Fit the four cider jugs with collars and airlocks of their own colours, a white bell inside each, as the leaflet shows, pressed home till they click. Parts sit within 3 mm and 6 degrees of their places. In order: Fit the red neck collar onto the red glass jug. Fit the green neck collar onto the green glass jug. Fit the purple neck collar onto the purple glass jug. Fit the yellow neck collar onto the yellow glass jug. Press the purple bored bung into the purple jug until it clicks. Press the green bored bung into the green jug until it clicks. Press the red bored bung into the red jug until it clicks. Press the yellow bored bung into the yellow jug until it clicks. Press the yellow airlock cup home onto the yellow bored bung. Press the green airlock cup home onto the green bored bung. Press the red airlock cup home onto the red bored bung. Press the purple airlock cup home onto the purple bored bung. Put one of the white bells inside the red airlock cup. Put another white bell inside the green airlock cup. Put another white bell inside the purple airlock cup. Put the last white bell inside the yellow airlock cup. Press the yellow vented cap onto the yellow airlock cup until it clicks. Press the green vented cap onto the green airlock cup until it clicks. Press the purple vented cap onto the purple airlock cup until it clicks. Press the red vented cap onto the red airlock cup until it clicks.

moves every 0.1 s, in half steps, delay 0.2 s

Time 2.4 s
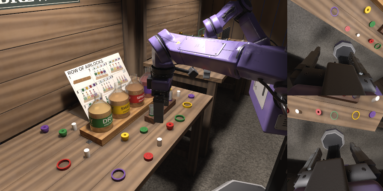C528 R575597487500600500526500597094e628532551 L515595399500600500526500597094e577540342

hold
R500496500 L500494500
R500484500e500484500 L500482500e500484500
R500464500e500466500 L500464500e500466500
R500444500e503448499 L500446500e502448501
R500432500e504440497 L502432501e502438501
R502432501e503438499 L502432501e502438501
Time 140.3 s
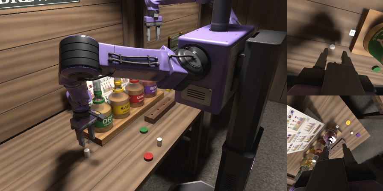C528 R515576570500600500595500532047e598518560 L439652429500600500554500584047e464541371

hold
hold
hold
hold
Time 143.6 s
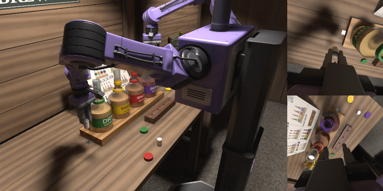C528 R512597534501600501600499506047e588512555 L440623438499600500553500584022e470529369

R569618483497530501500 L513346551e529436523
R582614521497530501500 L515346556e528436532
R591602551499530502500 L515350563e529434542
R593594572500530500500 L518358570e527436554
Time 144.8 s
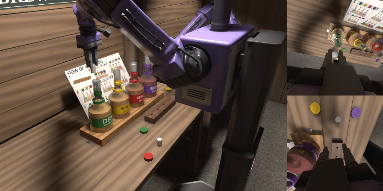C528 R547640555500600499591500459047e607526565 L447580469500600499554501584022e477507392

R558572560
R540560543
R523540524
hold
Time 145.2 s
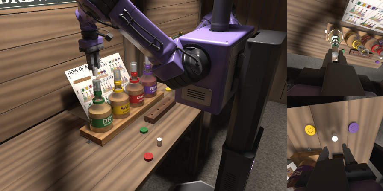C528 R557651565500600500586500450047e613533567 L448583470500600500554500584022e476508394

hold
hold
hold
hold
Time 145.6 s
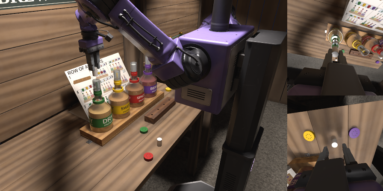C528 R558654567500600500586500449047e613535568 L447583470500600500554500584022e476508394

L500516500
L500534500
L501554498
L501564498
L501560498e483520506
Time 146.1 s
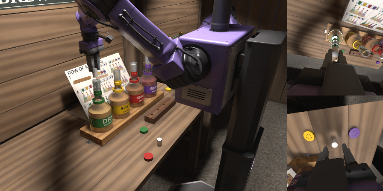C528 R558654567500600500586500449047e613535568 L447587470500600500554500584022e475509394

L500548500
L500530500
hold
hold
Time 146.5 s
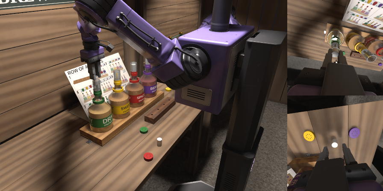C528 R558654567500600500586500449047e613535567 L447595470500600500554500584022e473512395

hold
hold
R497514501 L500500500500500500521
R496530503
R496542503
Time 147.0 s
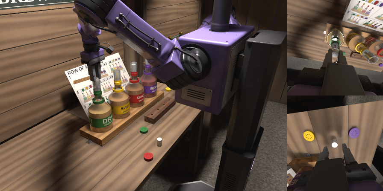C528 R558654567500600500586500449047e612535568 L447596470500600500554500584031e473512395

R498544503
R499534502 L500496500
L500492500
hold
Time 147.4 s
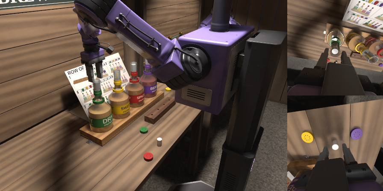C528 R557660567500600500586500449047e608538569 L447596470500600500554500584043e473512395

hold
hold
R500500500500500500460 L500498500
R500500500500500500460
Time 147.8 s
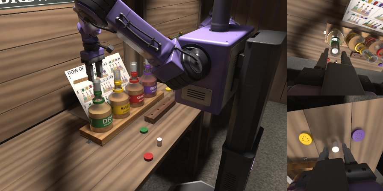C528 R558661567500600500586500449047e608539569 L447595470500600500554500584043e473511395

R500498500500500500474
hold
hold
hold
R498488499e514500499 L515502497
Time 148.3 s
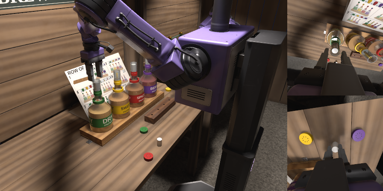C528 R558661567500600500586500449021e608539569 L447594470500600500554500584043e473511395

R497472498e519490495 L536504493498504499504
R483440497500496500500e522472489 L572512485497508496500
R471410495500492500500e517454482 L606522481496514495500
R455382495500486500500e515442477 L631534474497520494500
R444364494500482500500e516436472 L644542472495522493500
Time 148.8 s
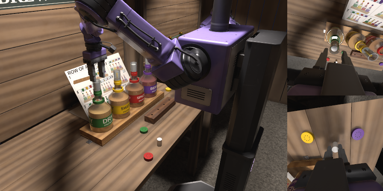C528 R556656567500600500587500450021e611536568 L453595469501600499555500583047e475510394

R438356493500480500500e512438470 L646552469495524493500
R436350492498480499500e508440470 L643558465495524493500
R436350492498480499500e503444470 L638570462493524492500
R436348492498480499500e499446470 L631582458493524492500
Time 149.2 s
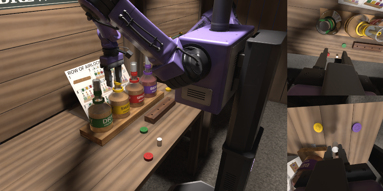C528 R547634566500600500591501458021e613527564 L476603465504600496565501576047e477508393

R434348491500478500500e491448470 L621594455493524492500
R432348490500478500500e483448470 L611602452493524492500
R431350489500478500500e474450469 L602610449493524492500e483522580
R426352489498480499500e465450469 L595616448493524492500e482530598
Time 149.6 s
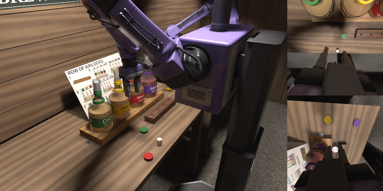C528 R539615565500600500594500467021e612519559 L493614459506600492573501568047e476508399

R423354487498480499500e456452468 L588622448494522494500e487540614
R417360484500480500500e445454467 L583624450494522494500
R411376478500480500500e433458468 L574624454494522494500
R405398473499480502500e423464471 L566618456494522494500
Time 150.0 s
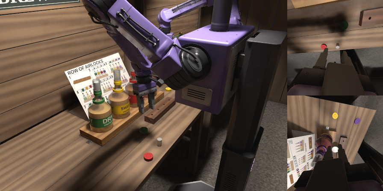C528 R528593564500600500597500477021e607511555 L507631452508599488581501559047e474513416

R402440466499482502500e412478476 L548600467496516495500
R404480463499484502500e411490483 L533578477
R424516467e426502493 L517550489
R449534476
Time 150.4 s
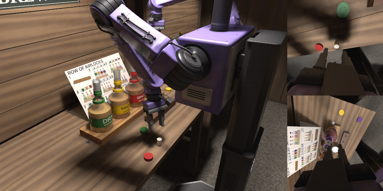C528 R513578559500600500599500488021e595507551 L517650445509598483587501550047e475523434

R475534488
R491526495
R498514499500500500500
hold
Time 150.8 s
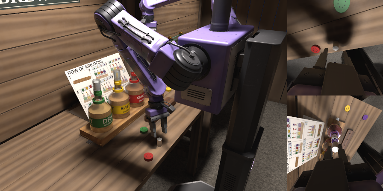C528 R507582556500600500600500490021e588508551 L518653445509598484587500550047e475526437

hold
hold
hold
hold
